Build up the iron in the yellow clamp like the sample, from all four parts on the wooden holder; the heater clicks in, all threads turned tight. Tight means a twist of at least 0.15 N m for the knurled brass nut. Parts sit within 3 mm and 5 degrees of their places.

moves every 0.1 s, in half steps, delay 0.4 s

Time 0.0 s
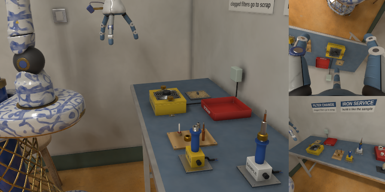C520 R470533510501600500514499599142t500418647i571541647m429541647e390465494

hold
B503499500
B512495500
B524491500
B533488500
B536487500
B534487500
B527490500
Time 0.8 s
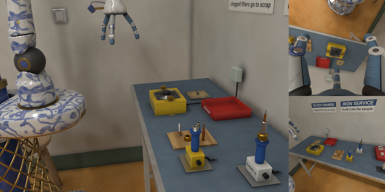C520 R472533509501600500514500599142t500418647i571541647m429541647e392465493

B516494500
hold
hold
hold
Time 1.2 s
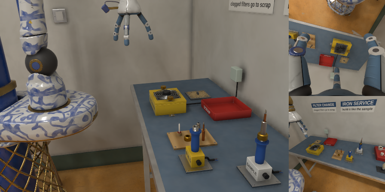C520 R487533501500600500514499599142t500418647i571541647m429541647e405465486

hold
hold
hold
R511508489t500502500i498499500m502499500
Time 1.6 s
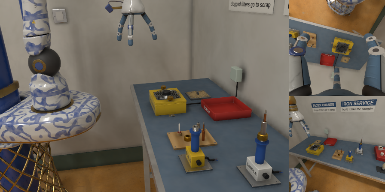C520 R489533500501600500514499599142t500418647i571541647m429541647e409465484

R523520473t500508500i493496500m507496500
R535532457498500502500t500512500i490494500m510494500
R544540446t500511500i490495500m509495500
R553550437500500500500t500508500i491495500m509495500
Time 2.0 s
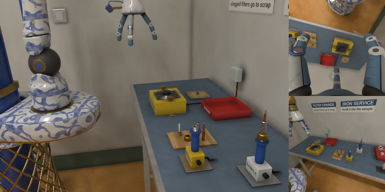C520 R489534499501600500514500599142t500419647i570541647m430541647e410465484

R558556432t500506500i491495500m509495500
R560558430t500505500i491494500m509495500
R558562430t500505500i492495500m508495500
R558564430t500507500i497498500m503498500
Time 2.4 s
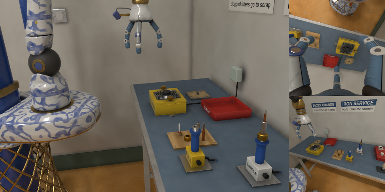C520 R498542488499600500514500599121t500432647i559534647m441534647e419466482

R556566431t500507500i498499500m503498500
R556570433t500502500i492496500m507496500
R553572437t500498500i499499500m501500500
R549576443t500502500
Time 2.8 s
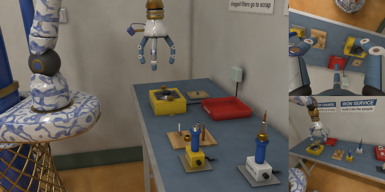C520 R511555474499600500514500599102t500438647i550529647m450529647e434469478

R542576452m498501500
R526566467
R516554480
R507530493
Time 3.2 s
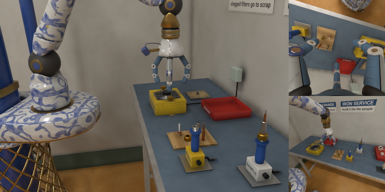C520 R521568462499600500514500599095t500440647i546527647m453527647e445475474

R502510500
hold
hold
R500506500t500503500i498499500m502499500
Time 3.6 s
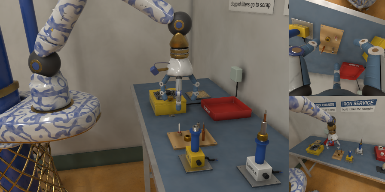C520 R526581456499600500514500599096t500444647i548527647m452528647e455481470

R500516498t500508500i493497500m506496500
R500526498t500511500i490495500m510495500
R500536498t500510500i490495500m510494500
R500546498t500510500i491494500m510494500
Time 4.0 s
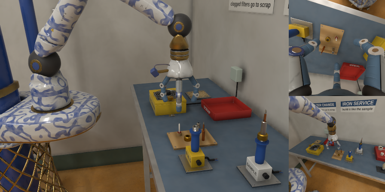C520 R526582456500600500514500599096t500444647i548527647m452528647e456482470

R500552498t500506499i493495499m507496499
R500548498t500501500i499499500m501499500
R500538500t500503499i496498499m504498499
R500526500t500511498i487493497m513493497
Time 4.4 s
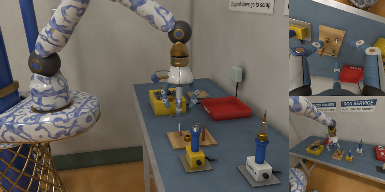C520 R526588456500600500514500599074t500455647i539523647m461523647e458483469

R500516500t500502500i499500500m501500500
R500508500
hold
hold
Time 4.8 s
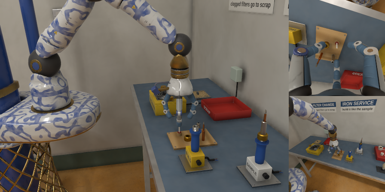C520 R526598456500600500514500599058t500462646i532518646m468518646e462487468

hold
R500502500t500503500i498498500m502498500
R500506500t500509500i492495500m508495500
R500510500t500512500i490494500m510494500
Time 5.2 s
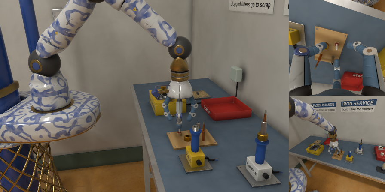C520 R526599456500600500514500599061t500461647i533519647m467520647e463488468

R500512500t500512500i489494500m511494500
R500516500t500512500i489494500m511494500
R500518500t500512500i489494500m511494500
R500518500t500503499i497498499m503498499
R500518500t500504499i495497498m505497498
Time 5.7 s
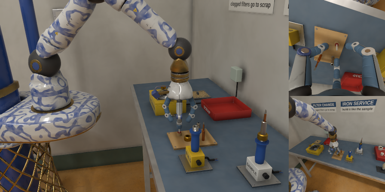C520 R527600456500600500514500599048t500469647i528516647m472516647e463488467

R500516500t500502500i497498500m503498500
R500514500t500504499i496498499m504497499
R500510500i497498499m503498499
R500508500t500503500i498499500m502499500
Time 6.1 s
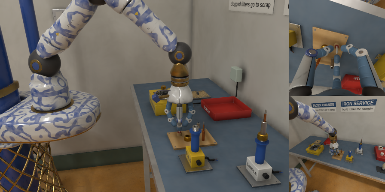C520 R527604456500600500514500599023t500481646i517510646m483510646e465491467

R500506500i498499501m502499501
R500504500t500502501
Rt500503501i497498501m503498501
Rt500504500i496498500m504498500
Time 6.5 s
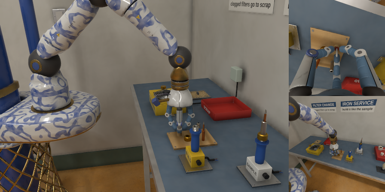C520 R527607456500600500514500599015t500485645i514508645m486508646e466492467

Rt500505500i496498500m505498500
Rt500505500i495497500m505497500
Rt500504500i496497500m505497500
R500498500t500501500i499499500m503498500
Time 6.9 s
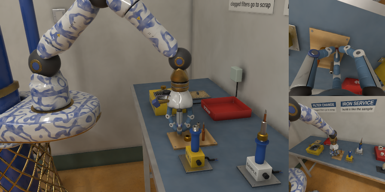C520 R527608456500600500514500599011t500487646i512507647m488507647e466492467

R500492500t500503498i495497497m505497497
R500480498i495497496
R501458492
R502442482i496498497
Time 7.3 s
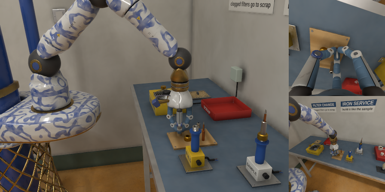C520 R527608456500600500514500599002t500491647i509505648m492504648e466492467

R505428459
R509424438i496498498m503498497
R512428420
R515434409
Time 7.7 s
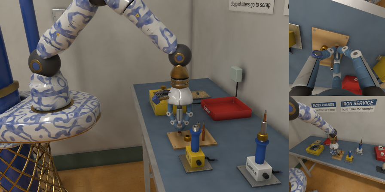C520 R527603455500600500514500599001t500491647i508504647m493504647e464490467

R515442406
R515448406
R513456414
R511468428
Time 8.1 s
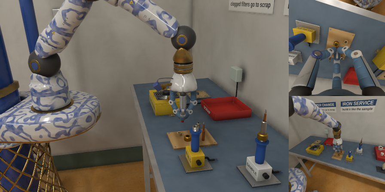C520 R529586441500600500514500599001t500491647i508505646m493504646e460487461

R509478444
R505488461
R502494482
R501498494
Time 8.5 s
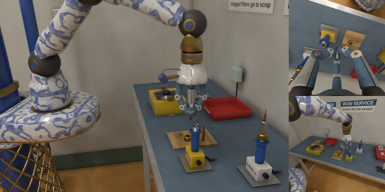C520 R532576423500600500514500599001t500492647i508505646m493504646e461492453

hold
hold
R500508502
R500516502
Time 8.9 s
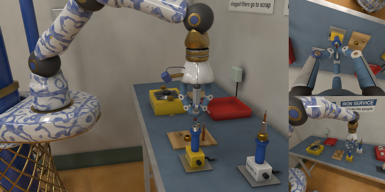C520 R533574416500600500514500599001t500492647i508505646m493504646e462494451

R502520500
R500518500
R500516500t500504498i497497498m503498499
R500512500
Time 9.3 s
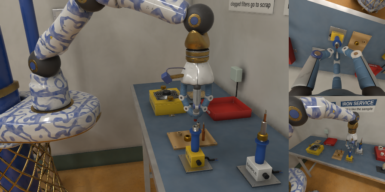C520 R533575416500600500514500599001t500492647i508505646m493504646e462494451

R500512500
R500512500
R500510500
R500508500
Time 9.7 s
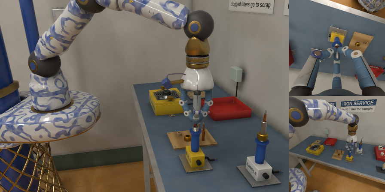C520 R533579416500600500514500599001t500492646i508505646m493504647e463495450

hold
hold
hold
R500506500
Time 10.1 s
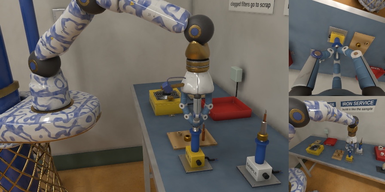C520 R533581416500600500514500599001t500492646i508505646m493504647e463496450

R500514500
R500520500e507506505
R500526500
R500528500t500503498i496498498m504498498
R500532498
R500532498
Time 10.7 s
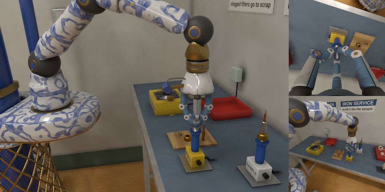C520 R534581416500600500514500599001t500492646i508504646m493504646e463496450

hold
R500522498
R500512498
R500504498
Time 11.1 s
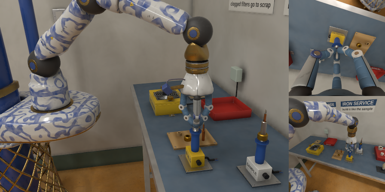C520 R534582416501600499514500599002t500492646i509504645m493504645e464496451

R500496500
R500492500
R500488500
hold
hold
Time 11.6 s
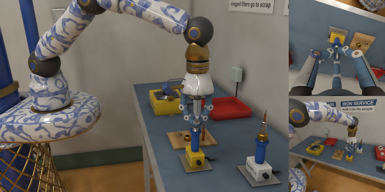C520 R534581416500600500514500599002t500492646i508505646m493504646e464496451

hold
R500494500t500502499i496498498m503498498
R498490500t500501500i499499500m501499500
R498472500t500499500i501500500m499500500
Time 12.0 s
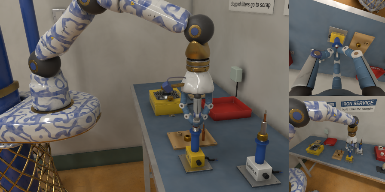C520 R534580416500600500514500599002t500492646i508505646m493504646e464496451

R500450504t500499500i501501500m499501500
R511438525t500498500i502501500m498501500
R523444552t500497500i502502500m498502500
R534482576t500493500i505503500m494504500
R537526588m494503500
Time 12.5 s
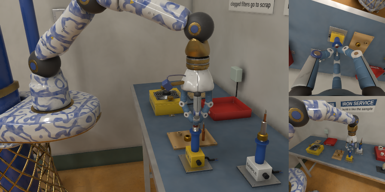C520 R533576416500600500514500599003t500491646i509505647m492505647e463494451

R537560588i504502500
R532576581
R526580561t500499500
R517576542
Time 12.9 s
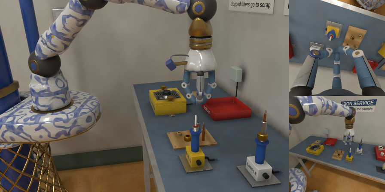C520 R537568425500600500514500599009t500487646i511507646m490506647e463493456

R509562523
R503546512
R500526504
hold
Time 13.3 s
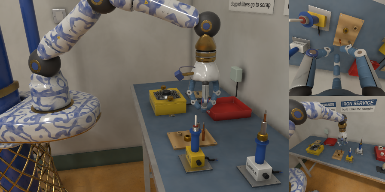C520 R544582442499600500514500599018t500483646i515509646m485508647e469497462

hold
hold
hold
R500512500
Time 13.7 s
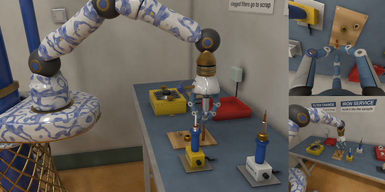C520 R546593445500600500514500599018t500483646i515509646m485508647e472500462

R500524500
R500538500
R500544500
R500542500
R500532500t500502500i498499500m503499500
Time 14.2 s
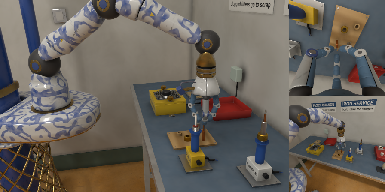C520 R546594445500600500514500599018t500483646i515509646m485508647e472501462

R500524500t500504500i496498500m505498500
R500514500
R500506500t500504500i496498500m505497500
Rt500504501i496497500m505497500
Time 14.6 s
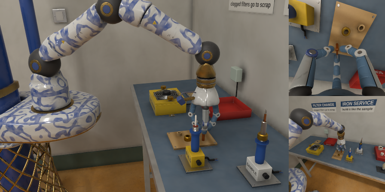C520 R546603445500600500514500599018t500483646i515509646m485508647e475504462

R500500500t500504501i496497500m505497500
Rt500500499i499499499m502499499
Rt500503497i494497496m505497496
R500492500t500505496i492496495m507495495
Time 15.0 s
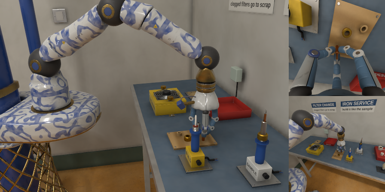C520 R546606445500600500514500599008t500488647i511506647m490506647e476506461

R500478500m507496496
R500458498i493497497
R497440492t500505498
R492422481
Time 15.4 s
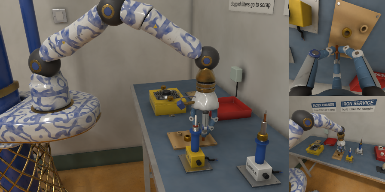C520 R546606445500600500514500599006t500488646i510505646m492505647e475506461

R486408467
R480408452
R474414439
R469420429
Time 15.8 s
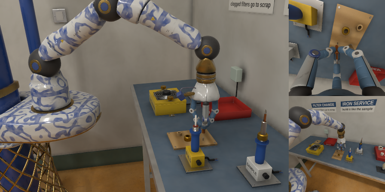C520 R545596444500600500514500599006t500488646i510506646m492505646e473502462

R469428427
R471440429
R474454437
R480470450
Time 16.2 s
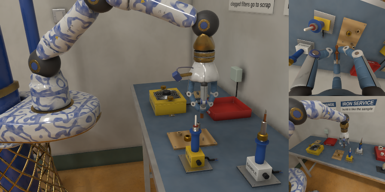C520 R540575431500600500514500599006t500489646i510506647m492505647e465494457

R484482466
R492492483
R497498494
hold
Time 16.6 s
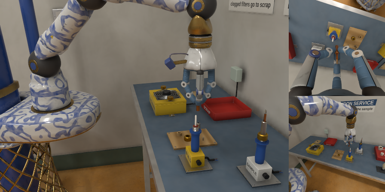C520 R535565419500600500514500599006t500489646i510506647m492505647e462493453

hold
R500508502
R500514502
R500516502
R498514500
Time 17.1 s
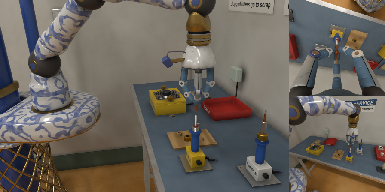C520 R534564416500600500514500599006t500489646i510506647m492505647e461493451

R498510500i493496496m506496497
R500508500
R500510500e505502505
R500514500e507502505
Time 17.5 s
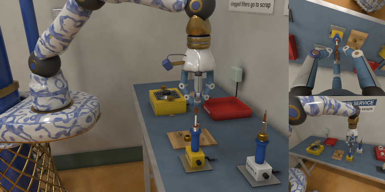C520 R534566416500600500514500599006t500489646i510506647m492505647e461493451

R500518500
R500524500
R500524500
R500522500
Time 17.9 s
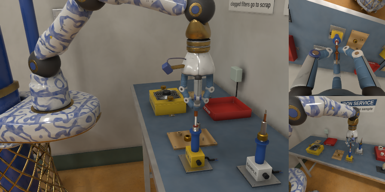C520 R534568416500600500514500599006t500489646i510506646m491505647e462493452

R500518500
R500514500
hold
hold
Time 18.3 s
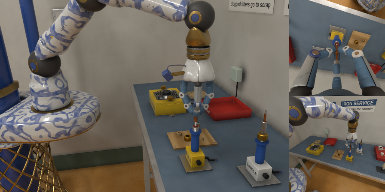C520 R534573416500600500514500599006t500488646i510505646m491505647e463494452

hold
Rt500503498i496497497m505497497
Rt500501499i498499499m502499499
Rt500499500i500501500m499500500
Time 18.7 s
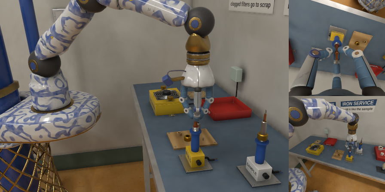C520 R534576416500600500514500599006t500488646i510505646m492505647e463495451

Rt500499500i501501500m499501500
R500498500
R500488500t500499500m499501500
R500474500t500496500i504502500m496502500
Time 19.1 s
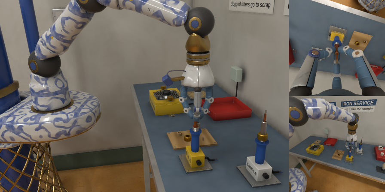C520 R534576416500600500514500599007t500488646i510505646m491505647e463495451

R500452500t500494500i505503500m493504500
R502434502
R503416512t500498500
R507412527
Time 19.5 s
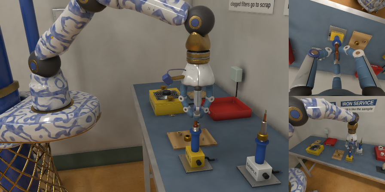C520 R534574416500600500514500599011t500486646i512507646m490506647e463494452

R515432555
R520464580
R524502594
R524530596
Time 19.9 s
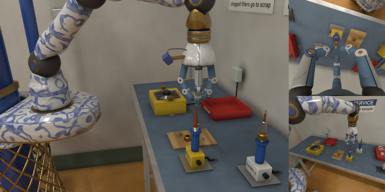C520 R534557419500600500514500599022t500481646i516509646m484509647e461491454

R523554586
R520568578
R517580568
R513586559
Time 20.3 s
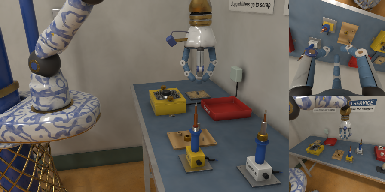C520 R538555435500600500514500599022t500481646i516509646m483510647e461489460

R510592547
R508594535
R505590526
R504582518
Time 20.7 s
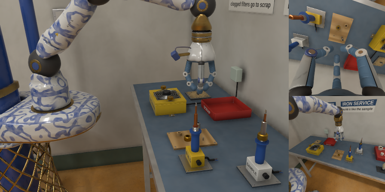C520 R542572452499600500514500599022t500481646i516509646m483510647e465491467

R501562508
R500542502
R498522500
R500508500
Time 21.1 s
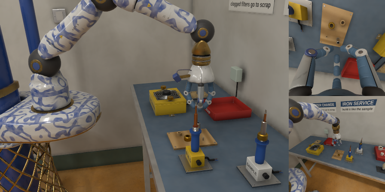C520 R544589457499600500514500599022t500481646i516509646m483510647e469495468

hold
hold
hold
hold
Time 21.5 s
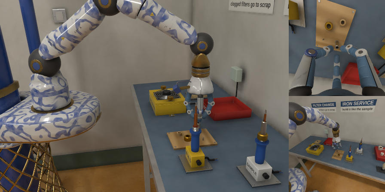C520 R544597458500600500514500599022t500481646i516509646m483510647e472498468

R500512500
R500526502
R500534502
R500532500t500502500i498499500m503498499
R500526500t500504500i496498500m505497499
R500518500m505497500
